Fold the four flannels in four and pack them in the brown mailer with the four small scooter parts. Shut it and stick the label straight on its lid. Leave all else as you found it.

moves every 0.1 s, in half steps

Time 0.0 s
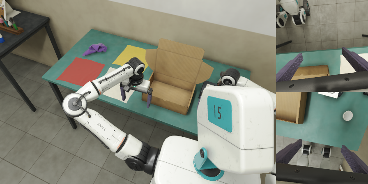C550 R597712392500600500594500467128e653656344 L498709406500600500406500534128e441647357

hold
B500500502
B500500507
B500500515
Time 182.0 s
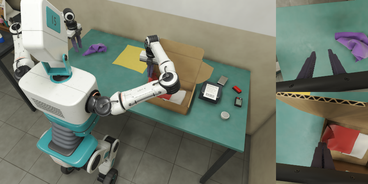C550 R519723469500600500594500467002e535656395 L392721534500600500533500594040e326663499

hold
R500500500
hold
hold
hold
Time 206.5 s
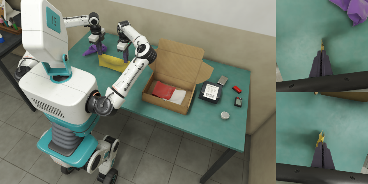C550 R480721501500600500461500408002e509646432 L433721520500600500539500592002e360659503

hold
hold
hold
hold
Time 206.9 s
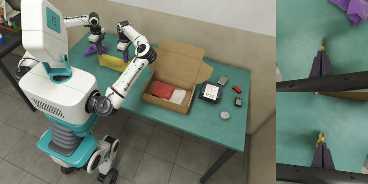C550 R480721501500600500461500408002e509646432 L433721520500600500539500592002e360659503

hold
hold
hold
hold
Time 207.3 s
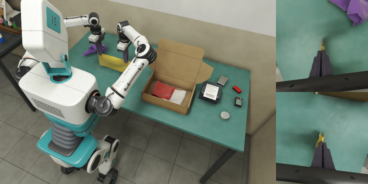C550 R480721501500600500461500408002e509646432 L433721520500600500539500592002e360659503

hold
hold
hold
hold
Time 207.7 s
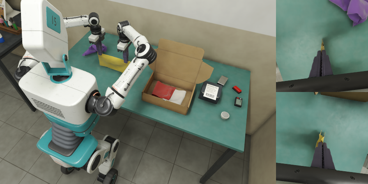C550 R480721501500600500461500408002e509646432 L433721520500600500539500592002e360659503

R499502496 L499502496
R498506491 L498504493
R497508487 L495508488
R494510484 L494510484
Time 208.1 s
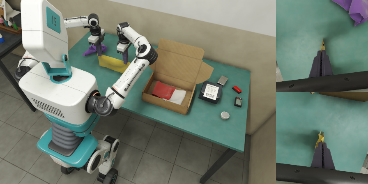C550 R479722498500600500461500408002e510646431 L433722518500600500539500592002e359659503

R494508482 L492510482
R494508480e505492489 L494508482
R493510478e505490489 L493510480
R491510477 L491510477
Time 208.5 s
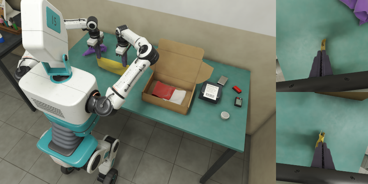C550 R477724494500600500461500408002e511644428 L431724514500600500539500592002e357660503

R491510475 L490510475
R491510475 L490510473
R492510473 L492512473
R492512473 L492512473
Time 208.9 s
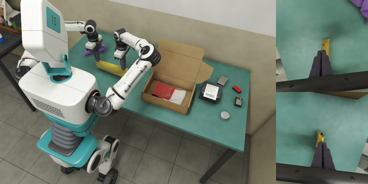C550 R475727488500600500461500408002e513644426 L429727508500600500539500592002e354660504

R492512473 L490512473
R491512475 L490512475
R491514475 L491514477e492496498
R491516475 L491516477
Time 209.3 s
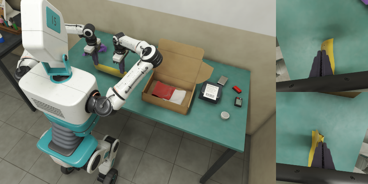C550 R473730483500600500461500408002e515644423 L427730503500600500539500592002e352660504

R491516477 L491514475
R491516477 L491516477
R493516478 L491518477
R493518478 L491518477
